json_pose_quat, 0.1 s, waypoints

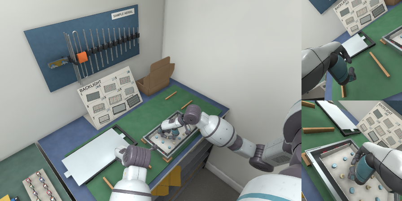R 576 -136 869, 0 0 -100, 90 43 0, 0, tips 25 43 133, 27 70 135, 9 56 79. L 575 184 949, 0 0 -100, -100 1 0, 6, tips 24 -39 133, 26 -77 135, 8 -54 93. Base. Camera 162 448 1783, 52 -54 -65, -71 -70 1
{"right": {"position": [0.576, -0.136, 0.869], "rotation": [0.000, -0.535, -0.845, -0.001], "gripper": 0.000, "thumb": [0.025, 0.043, 0.133], "index": [0.027, 0.070, 0.135], "middle": [0.009, 0.056, 0.079]}, "left": {"position": [0.575, 0.184, 0.949], "rotation": [0.002, 0.704, -0.710, 0.001], "gripper": 0.006, "thumb": [0.024, -0.039, 0.133], "index": [0.026, -0.077, 0.135], "middle": [0.008, -0.054, 0.093]}, "base": [0.000, 0.000, 0.000]}

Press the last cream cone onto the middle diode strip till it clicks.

{"right": {"position": [0.576, -0.137, 0.867], "rotation": [0.002, -0.540, -0.841, -0.003], "thumb": [0.026, 0.049, 0.131], "index": [0.028, 0.064, 0.132], "middle": [0.009, 0.056, 0.080]}, "left": {"position": [0.576, 0.184, 0.950], "rotation": [0.004, 0.703, -0.711, 0.004], "gripper": 0.008, "thumb": [0.025, -0.039, 0.133]}}
